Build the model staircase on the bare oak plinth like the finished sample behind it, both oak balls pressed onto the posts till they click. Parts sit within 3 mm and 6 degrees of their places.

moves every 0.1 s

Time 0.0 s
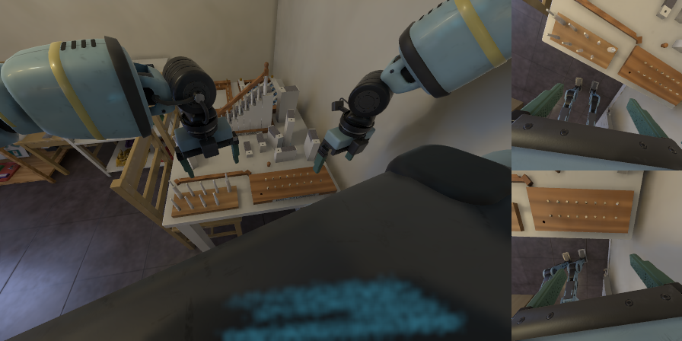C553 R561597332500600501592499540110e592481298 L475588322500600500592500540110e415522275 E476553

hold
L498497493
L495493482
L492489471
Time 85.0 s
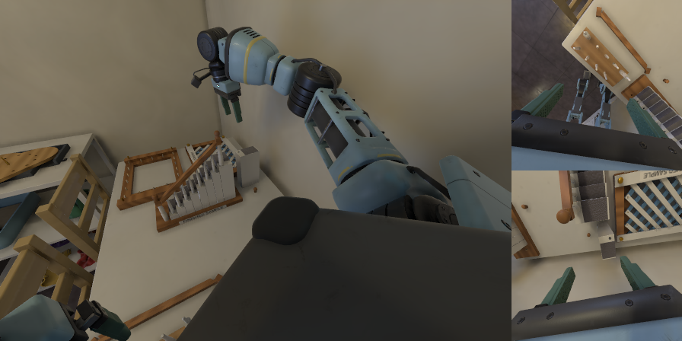C538 R485558405516598509448501585079e535524354 L449578249500600500553500585110e397543196 E443538

R515536536503500496500e491514502
R512545527503500497500
R509551518503501497500
R507548511
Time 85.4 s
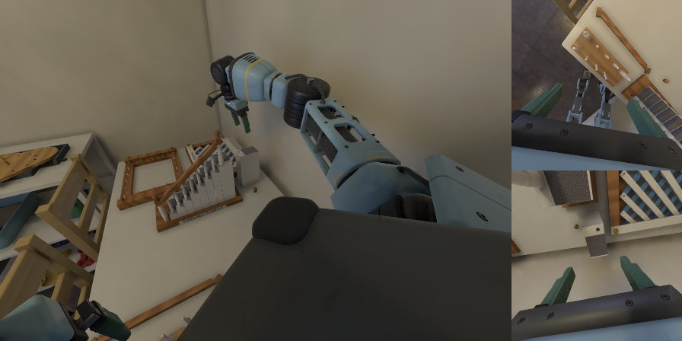C538 R491576417521597512449500586079e533531356 L449578249500600500553500585110e397543196 E443538

R505543505501500499500
R503535502
R502527501
R501515501
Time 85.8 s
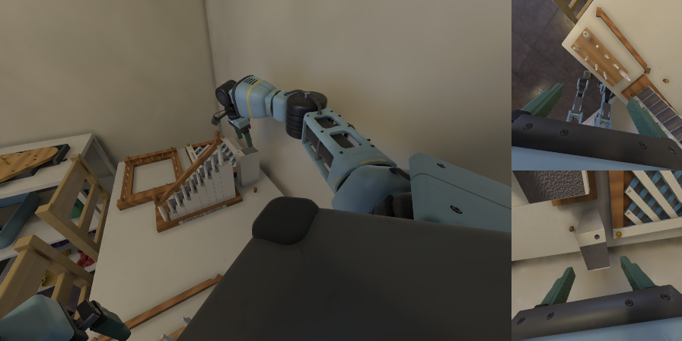C538 R493592419523597513449500586079e535539357 L449578249500600500553500585110e397543196 E443538

hold
hold
hold
hold
R502510500500501500500
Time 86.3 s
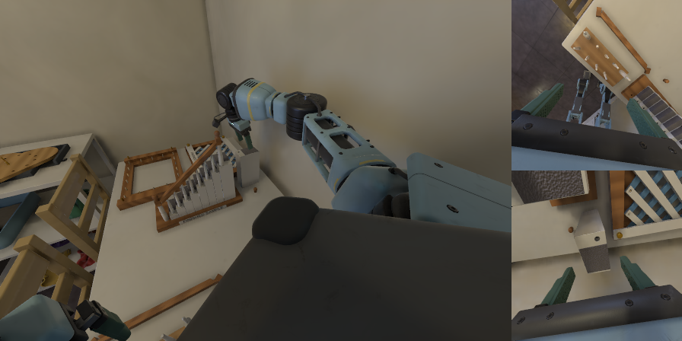C538 R493593419522597513449500586079e535539357 L449578249500600500553500585110e397543196 E443538

R504520500500502500500
R505524500500502500500
R503523500500501501500
R502519500
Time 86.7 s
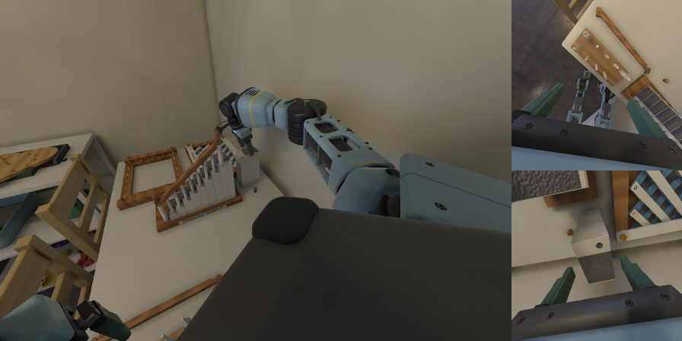C538 R495602419522597513451500587079e536543357 L449578249500600500553500585110e397543196 E443538

R501514501
hold
R500502500
hold
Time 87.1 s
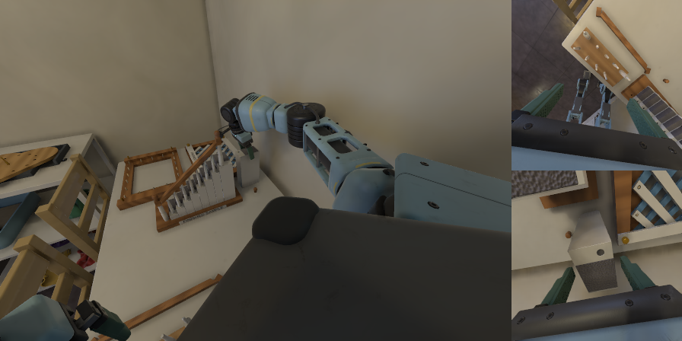C538 R495606419522597513451500587079e536545357 L449578249500600500553500585110e397543196 E443538

R500500500500500500460
R500500500500500500460
R500500500500500500460
R500500500500500500460
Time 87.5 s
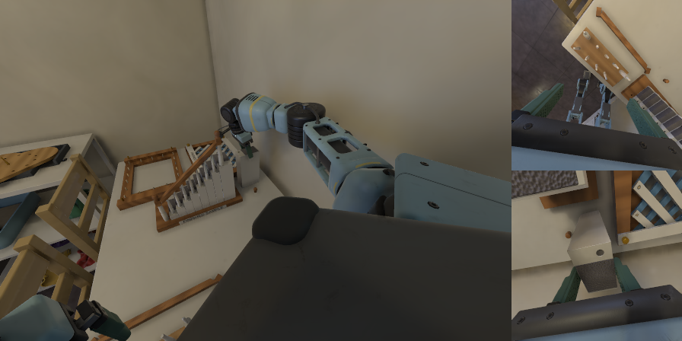C538 R495606419522597513451500587055e536545357 L449578249500600500553500585110e397543196 E443538

R500500500500500500490
R500500500500500500490
R500500500500500500490
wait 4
R500492500 L489490497500497500500e497483487
R501484500 L477480494500494500500e496466474
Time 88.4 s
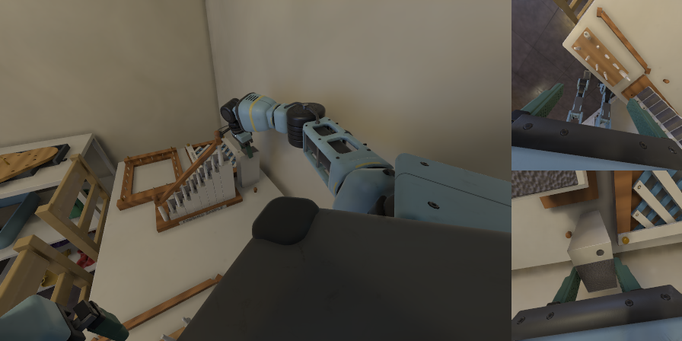C538 R495605419522597512451500587055e536545357 L447576248500600499552500586110e397540194 E443538

R500475500 L468472491500491500500e497456463
R499471499 L463468489500489500500e500461463
R498468501502501500500 L460465489500487500500e501473467
R497467504503502501500e500492498 L459465490500485500500e504475470
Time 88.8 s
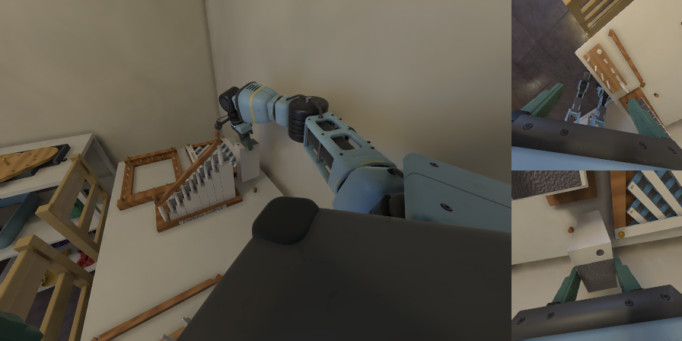C538 R495596419522597513451500587055e536540357 L434565245500600500540500592110e396525179 E443538

R493465509507502503500e498484498 L459464490500485500500e508472472
R489466514511503504500 L461465490500486501500e508474475
R484463520516504506500 L465468490500488501500e508479483
R480466523519505509500 L469473491500491500500e509480487
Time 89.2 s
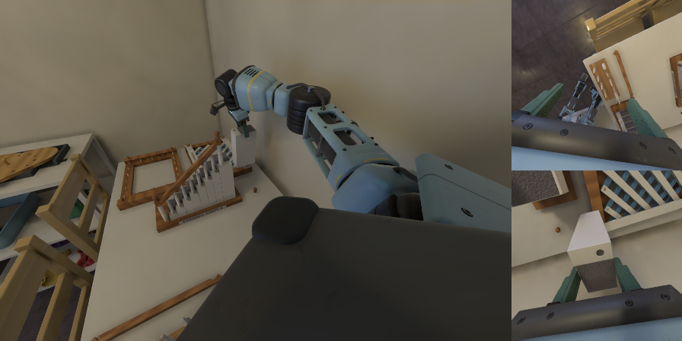C538 R490580426517594528456482588055e535534356 L414548240500600500517500599110e399514168 E443538

R476468526522505511500 L475479494500493500500e507485491
R473468527523505513500 L481483495500495501500
R468464525524503516500 L490491497
R464459522524501519500
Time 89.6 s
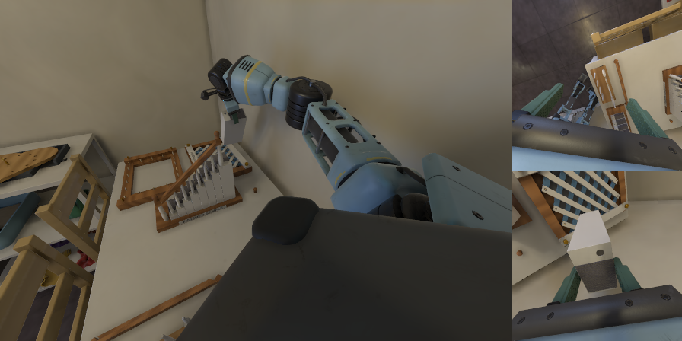C538 R479567438504581558469446578055e534531356 L406540238500600500509500600110e401510165 E443538

R460451518524499522500
R458446513524497523500
R455443505523494524500e502493498
R454441497521492525500e502494499
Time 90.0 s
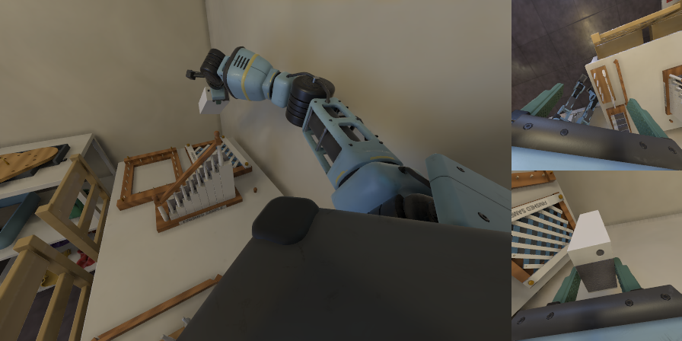C538 R461545444478553582491415553055e535529355 L406540238500600500510500600110e401510166 E443538

R455441489518489524500e502496499
R456442482516486524500e502497500
R458445474514484523500e504500500
R459447468513482521500e502500500
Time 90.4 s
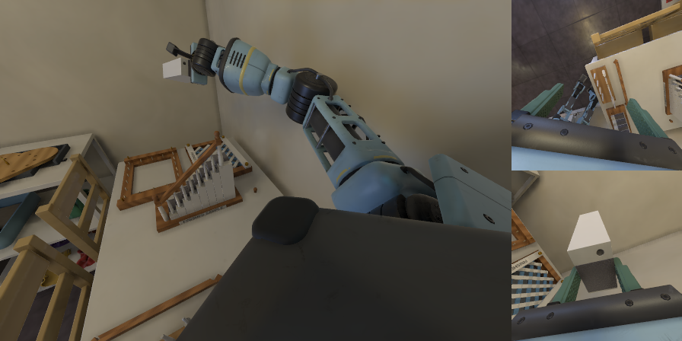C538 R445523440453524585512406533055e535528355 L406540238500600500510500600110e401510166 E443538

R461452461511480519500e501500500
R464453455509479518500
R467459450507477516500
R471462446506476514500
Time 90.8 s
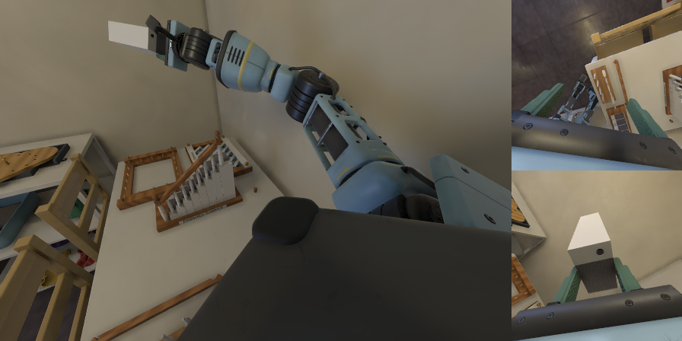C538 R426501419423494564529408527055e536527355 L406540238500600500510500600110e401510166 E443538

R474469441505475511500
R477473438504474509500
R482480441502476506500
R487485445501478503500
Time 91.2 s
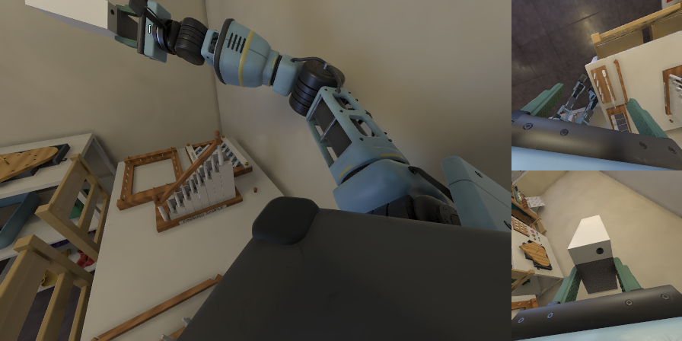C538 R415491393406482530528410533055e537521353 L406540238500600500510500600110e401510166 E443538

R491490459501483502500e503474490
R496492480
hold
hold
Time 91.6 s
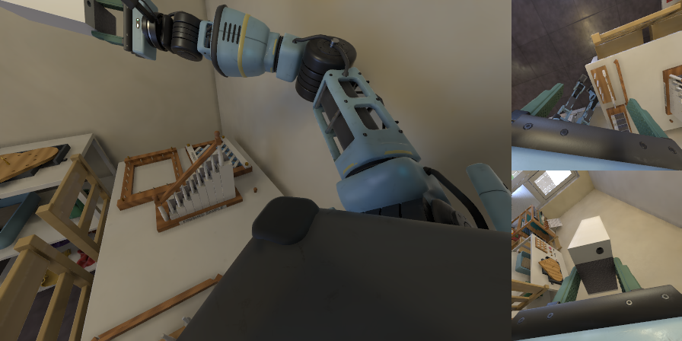C538 R412489382403482515522409536055e538513351 L406540238500600500510500600110e401510166 E443538

hold
R501496500500499503500
hold
R501497501500500503500 L500499498
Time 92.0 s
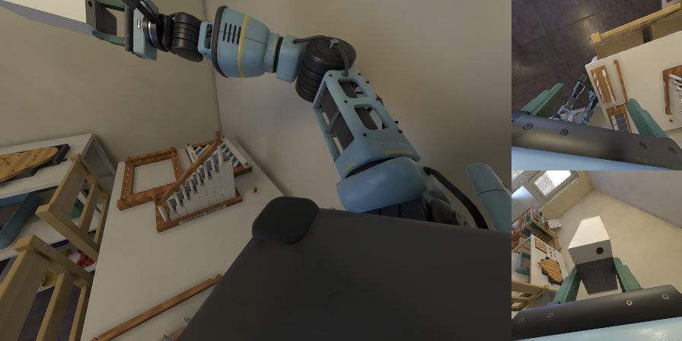C538 R412489382403482514522410537055e538513351 L406540238500600500510500600110e401510166 E443538

hold
R500497500500500503500
R500496499 L501500499
hold
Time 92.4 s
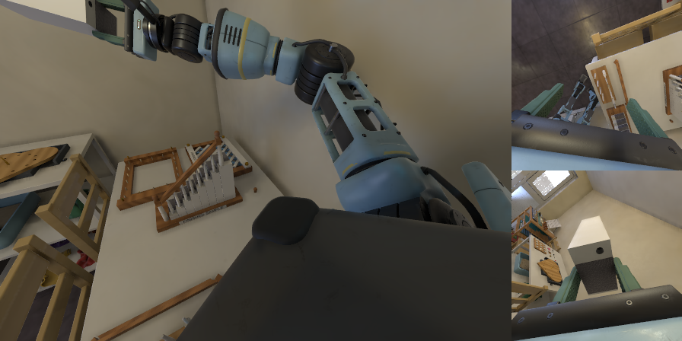C538 R413489382403481515523410537055e538514351 L406540238500600500510500600110e401510165 E443538

R500497497500499502500
R498498474500490500500
R497499448501480497500e502473488 L501500501
R499502432501475494500e502474487
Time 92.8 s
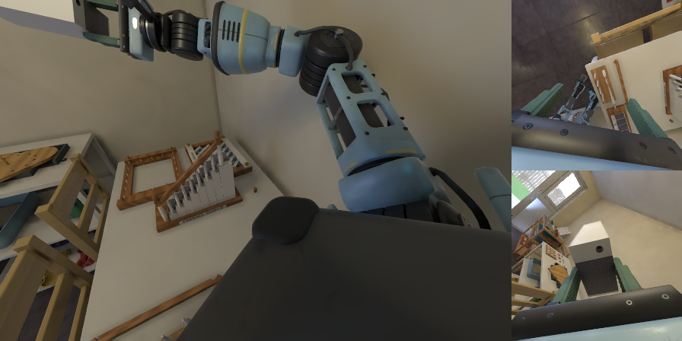C538 R412490371401485500514409539055e539507347 L406540238500600500510500600110e401510165 E443538

R503511430500474490500e501486492
R509522434500475485500e502493496
R515528440500477481500e503495497
R521533446500480478500e503496498 L500500500
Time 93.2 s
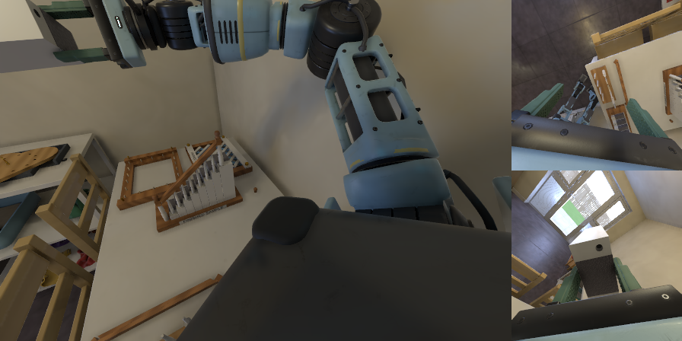C538 R415499342408511462475410536055e540499343 L406540238500600500510500600110e401510166 E443538

R526538452502484476500e504497499
R530539461504488474500e504497499
R533540472505492472500e503497498
R535539483506497472500e503498499
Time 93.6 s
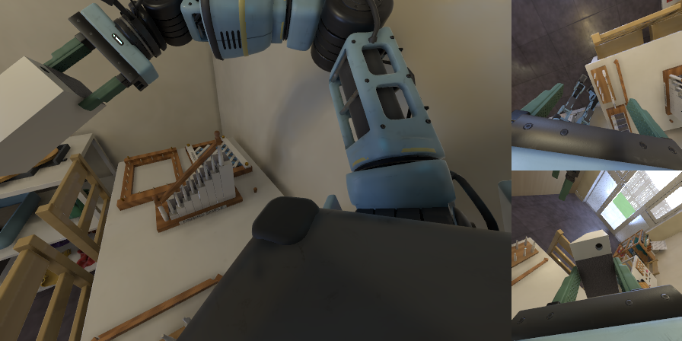C538 R425515325428545448437426524055e541496341 L406540238500600500510500600110e401510166 E443538

R536535491508500474500e504497499
R536530498509503476500e504500501
R535527503510505477500e502503503
R533522508511507479500e502503503
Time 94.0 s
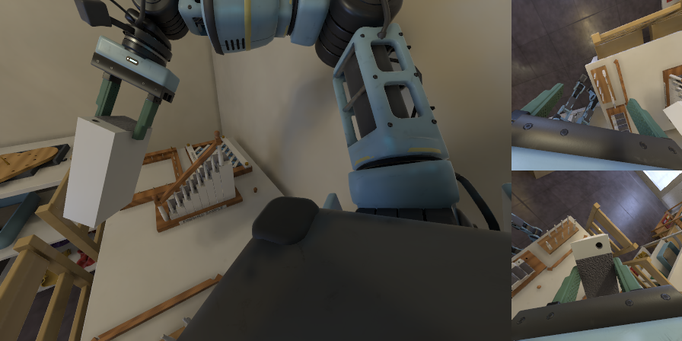C538 R443532322458581459409461516055e542495340 L406540238500600500510500600110e401510166 E443538

R531517512511509482500e501503503
R529512513511509484500e501504503
R527509514511509486500e500503502
R525506514511510487500e500502502
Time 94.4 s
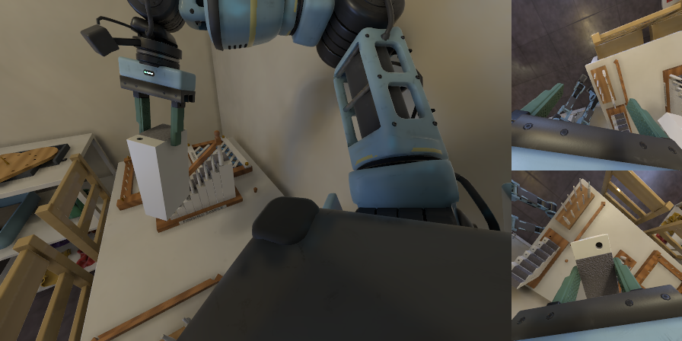C538 R456539328480596480404485525055e544495341 L406540238500600500510500600110e401510166 E443538

R523503514511510489500e499503503
R521501514511509490500e499505504
R519500514510509492500e498504503
R518498512510509493500e498503502
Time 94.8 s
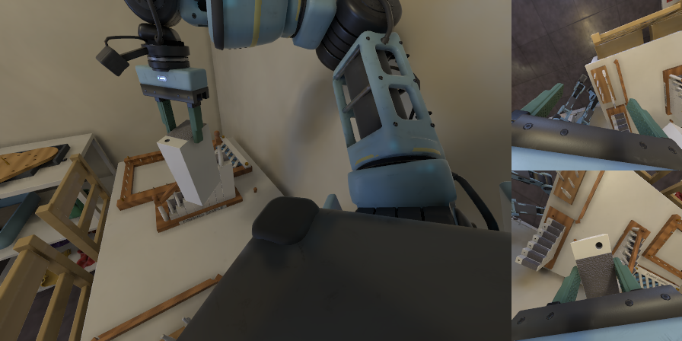C538 R466541334495600499407496537055e544497342 L406540238500600500510500600110e401510166 E443538

R517497511510508494500e497503502
R514496510509508495500e496504503
R512496509508507495500e496504503
R511496508507506496500e496503502
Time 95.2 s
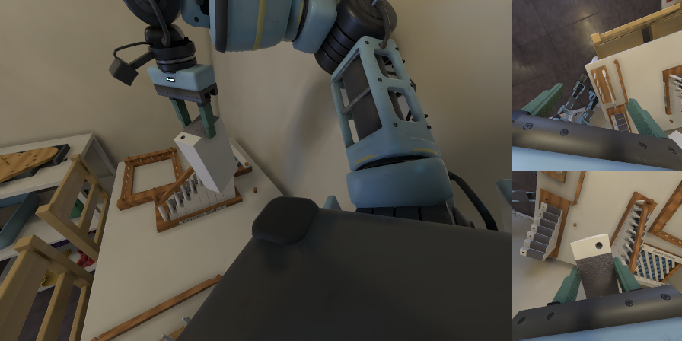C538 R472541339505599513412499548055e544499343 L406540238500600500510500600110e401510166 E443538

R510495507506506497500e497502501
R509494505506505497500e497501500
R508495504506504497500e496501500
R505496503
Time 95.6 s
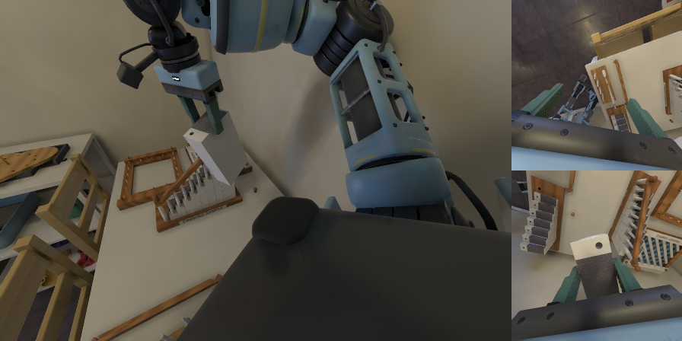C538 R476539341512597520417498555055e544500344 L406540238500600500510500600110e401510166 E443538

hold
R500498500501500499500
hold
R500498499501500498500
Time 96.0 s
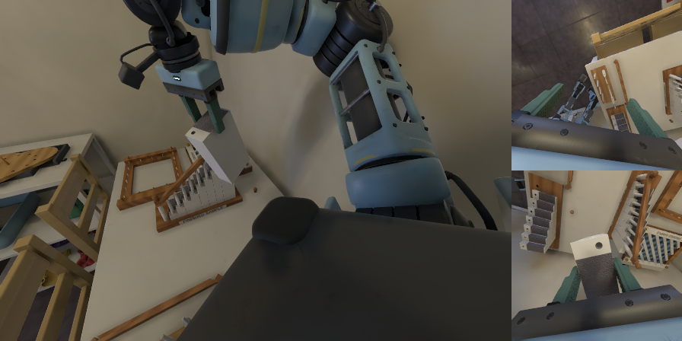C538 R477539342512597521417499556055e544500344 L406540238500600500510500600110e401510166 E443538

hold
R500498500501500499500
L500500500
hold
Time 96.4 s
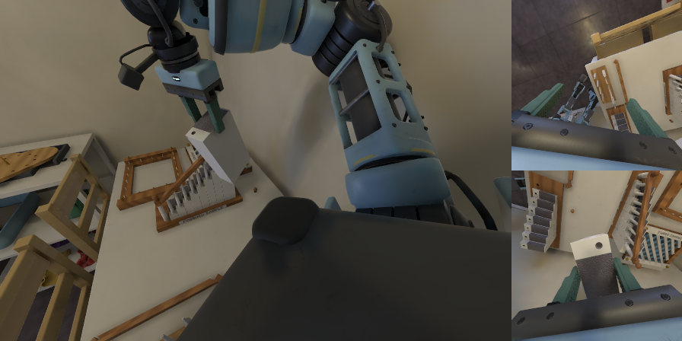C538 R477539342514597521417499556055e543500344 L406540238500600500510500600110e401510166 E443538

R500498499501500499500 L500500500
hold
hold
hold
B500502500
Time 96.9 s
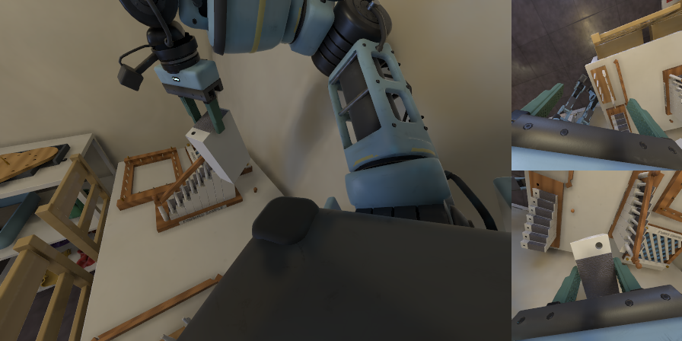C538 R477539342514597521417500556055e543500344 L406540238500600500510500600110e401510166 E443538

B501504501
B501505501
B501507501
B502509501
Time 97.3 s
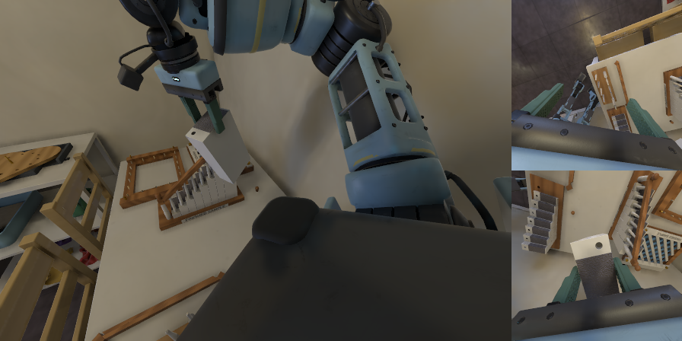C538 R477539342514597521417500556055e544500344 L406540238500600500510500600110e401510166 E443538

B503512502
B503514503
L499501499 B503515503
B503517503
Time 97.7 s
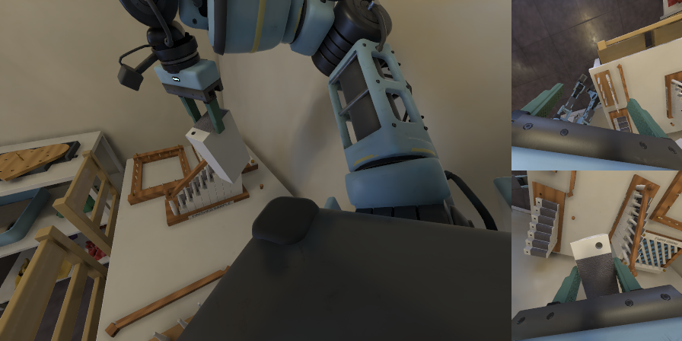C538 R477539342514597521417500556055e544500344 L406540238500600500510500600110e402510167 E443538

B503519503
B504520503
B505522503
B505524504
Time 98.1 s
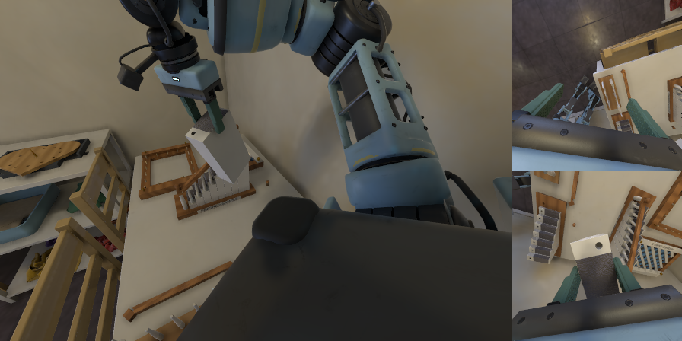C538 R477539342514597521417500556055e544500345 L406540238500600500510500600110e402510167 E443538

B505526504
B505527505
B505528505
B506530505
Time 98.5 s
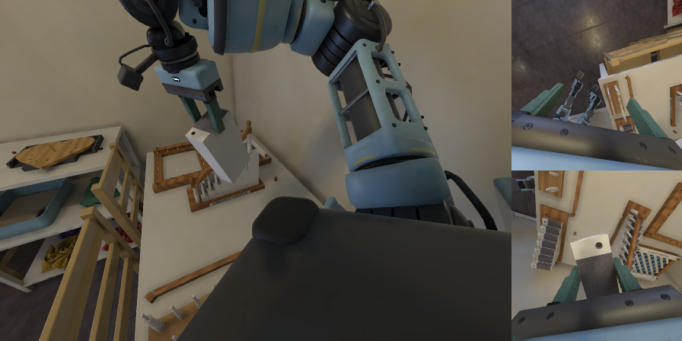C538 R477539342514597521417500556055e543500344 L406540238500600500510500600110e401510166 E443538

B507531505
B507532505
B506534506
B506535506
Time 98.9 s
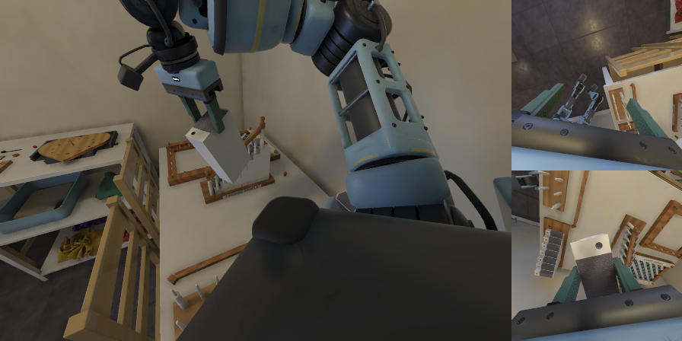C538 R477539342514597521417500556055e545500345 L406540238500600500510500600110e402510167 E443538

B507536506
B508537506
B508538506
B507538506
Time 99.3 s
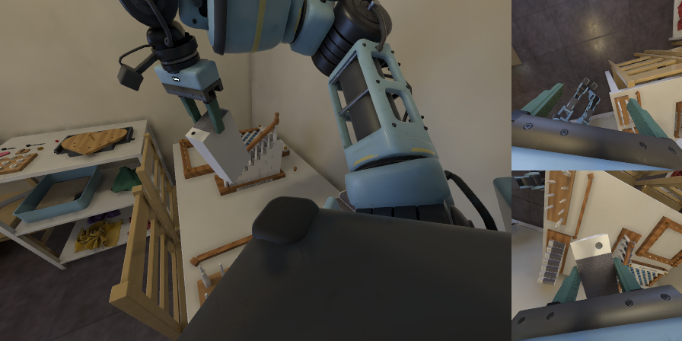C538 R477539342514597521417500556055e543500344 L406540238500600500510500600110e401510166 E443538

B507538506
B508539507
B508540507
B508540507
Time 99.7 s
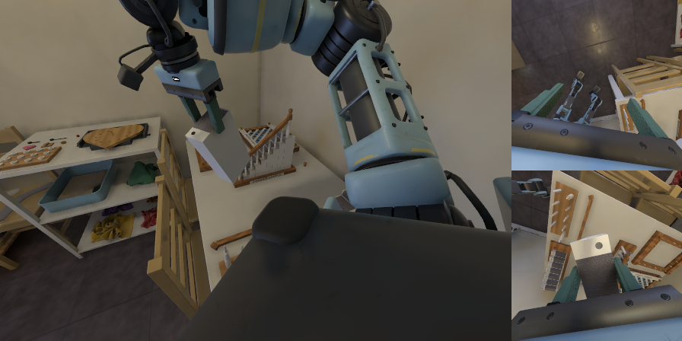C538 R477539342514597521417500556055e545500345 L406540238500600500510500600110e402510168 E443538

B508540506
B508540506
B507540507
B507540507
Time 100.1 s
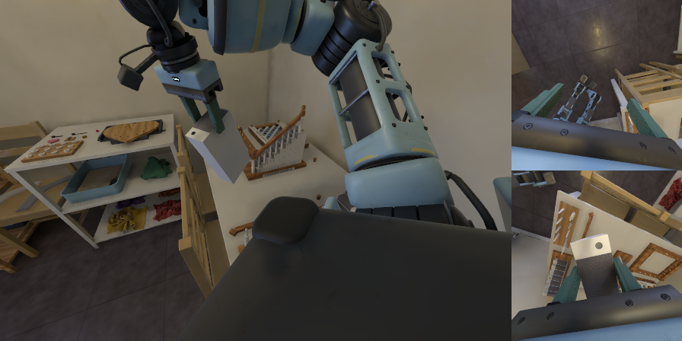C538 R477539342514597521417500556055e545500345 L406540238500600500510500600110e402510168 E443538

B508540507
B508540507
B508540506
B508539506
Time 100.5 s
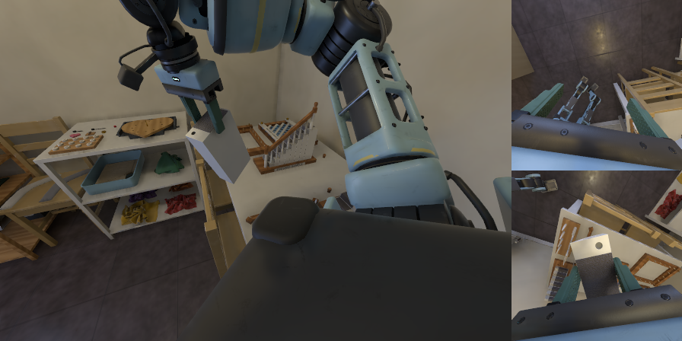C538 R477539342514597521417500556055e545500345 L406540238500600500510500600110e402510168 E443538

B508538506
B507537507
B507537506
B507536506
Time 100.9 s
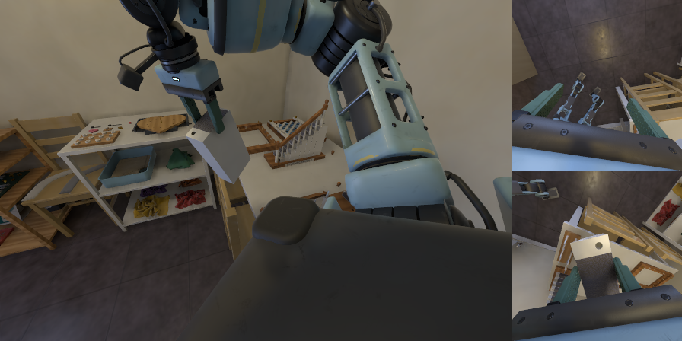C538 R477539342514597521417500556055e545500345 L406540238500600500510500600110e402510167 E443538

B507535506
B506533506
B506532505
B506531505
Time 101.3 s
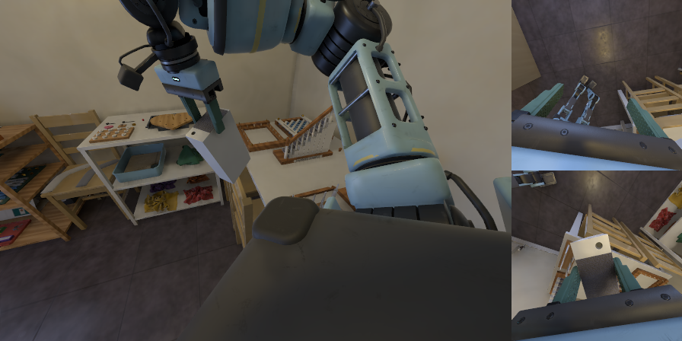C538 R477539342514597521417500556055e545500345 L406540238500600500510500600110e402510167 E443538

B506530505
B506529505
B506528504
B505526504
